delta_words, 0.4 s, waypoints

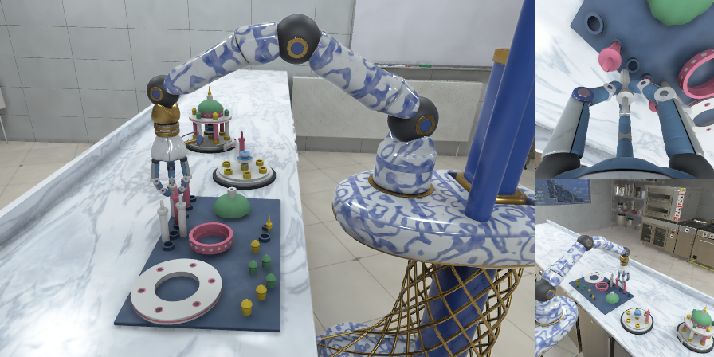R -237 419 845, 0 100 0, 25 0 -97, 13, tips 0 -14 147, 13 7 147, -13 8 147. Base. Camera 509, 1 41 91, 100 -2 0

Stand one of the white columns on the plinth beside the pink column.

R right 4 up 94 away 4 close 13t500504498i493497497m506497497
